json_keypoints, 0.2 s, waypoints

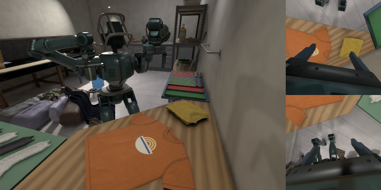R 353 -220 1049, 0 0 -100, 0 -100 0, 110. L 478 98 1108, 0 0 -100, 0 100 0, 110. Base. Camera 1113 -265 1300, -81 38 -44, 42 91 -1
{"right": {"points": [353.4, -220.4, 1169.3, 353.4, -155.4, 1049.3, 353.3, -285.4, 1049.3]}, "left": {"points": [477.7, 98.1, 1228.2, 477.7, 163.1, 1108.1, 477.7, 33.1, 1108.2]}, "base": [0.0, 0.0, 0.000]}

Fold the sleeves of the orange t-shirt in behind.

{}
